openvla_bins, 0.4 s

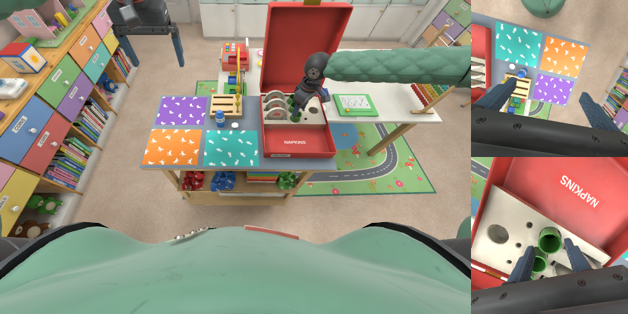R 281 -207 797, 0 48 88, -72 61 -34, 51. L -202 -251 470, 0 49 87, -100 0 0, 110. Base. Head 0 60. Camera 1450, 0 -49 -87

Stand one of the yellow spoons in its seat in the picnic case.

108 108 101 127 121 116 112 128 128 128 128 128 128 255 128 128 128 128 128
